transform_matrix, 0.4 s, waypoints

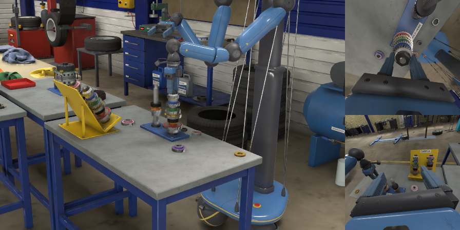R 460 -356 494, 91 28 -31, 30 -95 0, 94. L 604 -36 252, 0 0 -100, -96 -27 0, 42. Base. Camera 2038 1685 815, -61 -73 -30, -77 64 1
right matrix: 0.297 0.298 0.907 0.460 0.092 -0.955 0.283 -0.356 0.950 0.000 -0.311 0.494; gripper: 0.094
left matrix: 0.269 -0.963 0.000 0.604 -0.963 -0.269 -0.002 -0.036 0.002 0.001 -1.000 0.252; gripper: 0.042
base: 0.000 0.000 0.000

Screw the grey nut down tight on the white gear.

right matrix: 0.297 0.298 0.907 0.459 0.092 -0.955 0.283 -0.356 0.950 0.000 -0.311 0.494
left matrix: 0.267 -0.964 0.000 0.605 -0.964 -0.267 -0.002 -0.035 0.002 0.001 -1.000 0.252; gripper: 0.000
